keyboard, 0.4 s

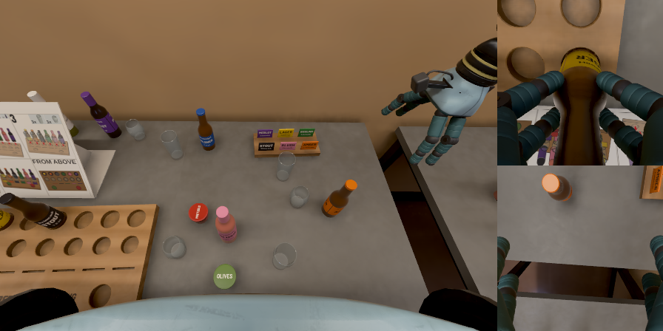R 331 341 299, -15 99 -1, -8 0 100, 112, tips 19 -66 131, 19 66 131, -19 66 131, -19 -66 131. L -706 529 201, 1 100 0, -100 1 -3, 25, tips 19 21 130, 19 -21 131, -19 -21 131, -19 21 131. Base. Head 0 57. Camera 1467, 0 84 54, 100 0 0

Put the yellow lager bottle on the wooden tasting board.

R> a22 f17 s15 q9 l2 x25 thumb 0 16 0 index 0 -16 0 middle 0 -16 0 ring 0 16 0 L> d1 r1 z6 thumb 0 17 5 index -1 -25 8 middle -1 -25 8 ring -1 26 9
